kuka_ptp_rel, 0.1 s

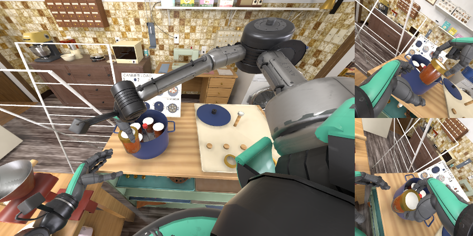R joints 110 39 -109 127 59 -71 87, 411 -39 262, 2 -1 -100, 99 15 1, 61, tips 17 7 124, 23 83 125, 5 83 125, -10 43 56, -22 42 51. L joints -23 25 -10 131 54 -34 42, 367 43 191, 13 -93 -34, -99 -14 0, 90, tips 15 6 124, 21 -99 125, 4 -100 125, -13 -100 121, -28 -100 105. Torso joints 394. Base. Head -32 42. Camera 77 -44 598, 62 -39 -68, -52 -85 1

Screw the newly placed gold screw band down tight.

R: PTP_REL {A1 0.31, A2 3.69, A3 -1.24, A4 -1.38, A5 4.70, A6 6.90, A7 -14.01}
R: GRIP(45.8)
L: PTP_REL {A1 -0.78, A2 0.08, A3 0.24, A4 0.46, A5 -1.64, A6 -0.78, A7 0.19}
L: GRIP(90.2)
SET_torso({t1 1.3})
